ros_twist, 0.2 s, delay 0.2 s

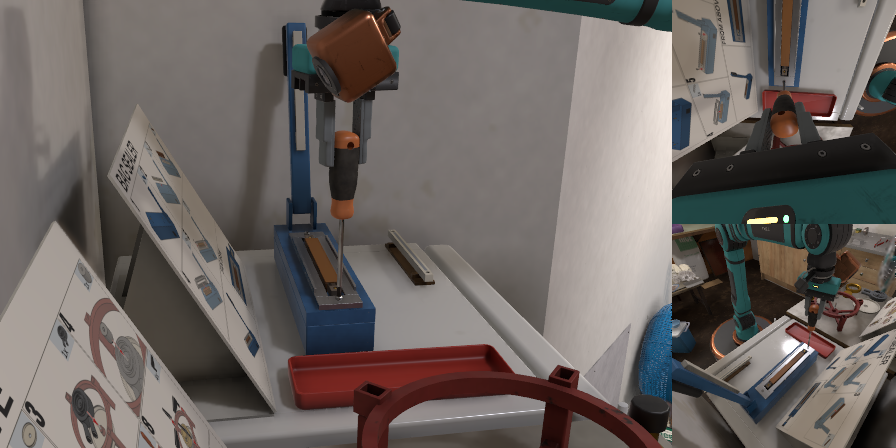R 684 -196 250, 0 0 -100, -99 -12 0, 31. Camera 975 570 429, -33 -89 -31, -94 34 2

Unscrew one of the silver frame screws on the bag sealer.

twist: {linear: {x: 0.005, y: 0.000, z: 0.015}, angular: {x: -0.01, y: 0.00, z: 1.27}}
gripper: {position: 0.022}
